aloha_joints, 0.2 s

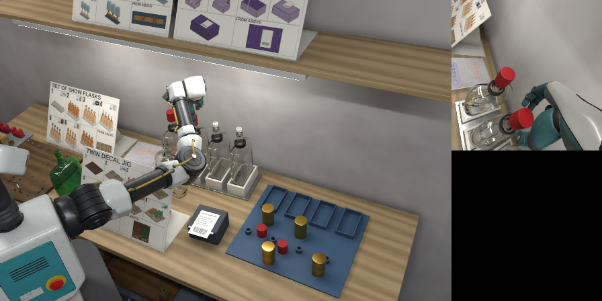R joints 28 72 72 65 -73 -1, 440 -690 307, -1 0 -100, 96 -29 0, 44, tips 15 17 124, 24 76 125, 6 76 125, -10 40 66, -22 39 59. Torso joints 381. Base. Camera -881 -136 1328, 68 -35 -65, -52 -85 -8
[0.486, 1.254, 1.264, 1.135, -1.281, -0.021, 0.45, 0.015, 0.017, 0.124, 0.024, 0.076, 0.125, 0.006, 0.076, 0.125, -0.010, 0.040, 0.066, -0.022, 0.039, 0.059, 0.381, 0.000, 0.000, 0.000]

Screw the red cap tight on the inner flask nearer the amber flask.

[0.484, 1.259, 1.258, 1.155, -1.272, -0.041, 0.46, 0.015, 0.017, 0.124, 0.024, 0.076, 0.125, 0.006, 0.076, 0.125, -0.010, 0.040, 0.065, -0.021, 0.039, 0.059, 0.381, 0.000, 0.000, 0.000]
